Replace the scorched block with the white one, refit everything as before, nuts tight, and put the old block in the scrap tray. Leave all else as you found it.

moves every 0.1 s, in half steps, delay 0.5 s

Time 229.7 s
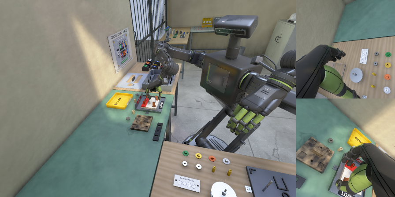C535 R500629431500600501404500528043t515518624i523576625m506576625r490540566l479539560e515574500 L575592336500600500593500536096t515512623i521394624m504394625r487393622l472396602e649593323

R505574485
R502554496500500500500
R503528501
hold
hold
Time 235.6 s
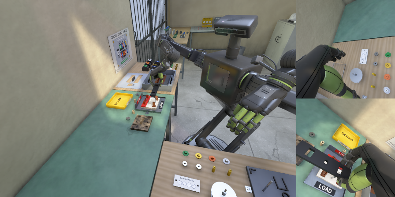C535 R505620462499600497404500528029t515525625i524568626m506568625r490542556l478542551e523568531 L575591337500600500593500536096t515512623i521394624m504394625r487393622l472396602e649593323

R500566523500502500500
R500554512
R501538506
R501524502
R501514502
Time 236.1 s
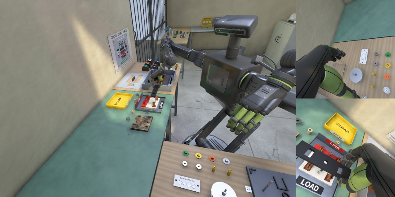C535 R505635479499600497404500528029t515525625i524568626m506568625r490542556l478542551e530579549 L575591337500600500593500536096t515512623i521394624m504394625r487393622l472396602e649593323

R501508502
R501506502
R501504502t504525492r500501500
hold
hold
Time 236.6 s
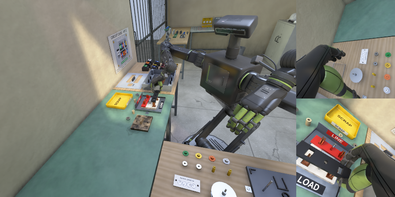C535 R505647481499600497404500528029t515525625i524568626m506568625r490542556l478542551e530586551 L575591337500600500593500536096t515512623i521394624m504394625r487393622l472396602e649593323

hold
R499500503498500501500
R498504504
R499506506498502501500
R498506504
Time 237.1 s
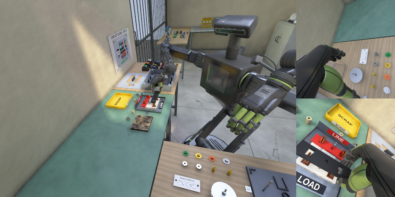C535 R505649481499600497404500528029t516525624i524568626m506568625r490543556l478542551e529587551 L575591337500600500593500536096t515512623i521394624m504394625r487393622l472396602e649593323

R499508503498500501500
R501510502
R503510501
R500508500
R500508500
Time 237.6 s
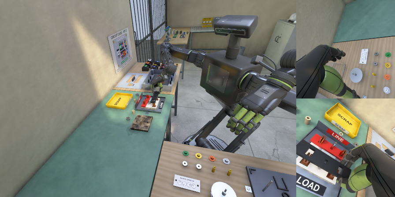C535 R504650482499600496404500529028t516525624i524568626m506568625r490543556l478542551e530588552 L575591337500600500593500536096t515512623i521394624m504394625r487393622l472396602e649593323

R501508502
R501508502
R501508502
R501510502
R501510502
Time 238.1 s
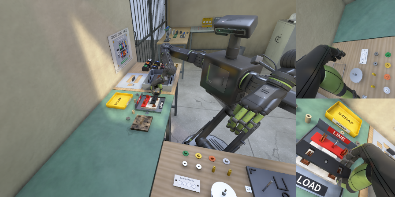C535 R504653481498600496404500529028t516525624i524568626m506568625r490543556l478542551e529589552 L575591337500600500593500536096t515512623i521394624m504394625r487393622l472396602e649593323

R500510500
R500508500
R501508502t502525492
R501508502
R501508502
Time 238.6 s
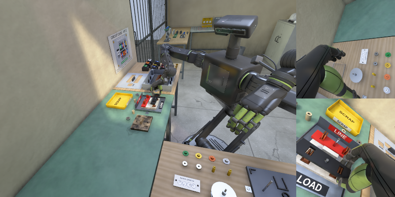C535 R504656482498600496404500529028t516525624i524568626m506568625r490543556l478542551e529591551 L575591337500600500593500536096t515512623i521394624m504394625r487393622l472396602e649593323

R501508502
R501508502
R501508502
R500510500
R500510500
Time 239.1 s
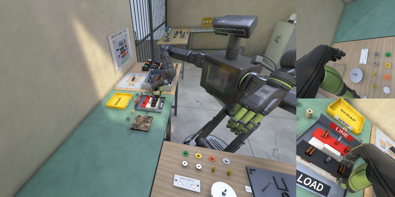C535 R504658482498600496404500529028t516525624i524568626m506568625r490543556l478542551e528592551 L575591337500600500593500536096t515512623i521394624m504394625r487393622l472396602e649593323

R501508502
R501508502
R501506502
hold
hold
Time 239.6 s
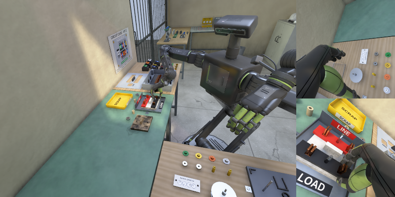C535 R504661481498600496404500529028t516525624i524568626m506568625r490543556l478542551e528593550 L575591337500600500593500536096t515512623i521394624m504394625r487393622l472396602e649593323

Rt501523493m500490497
R501502502t501511498i499493499m500495499
Rt500499500i500501500m500501500
R501500502t500498500i500503500m500502500
R501496502t500496500i500504500m500504500
R501482502t500493500i500509499m500508500r500499502l500499502
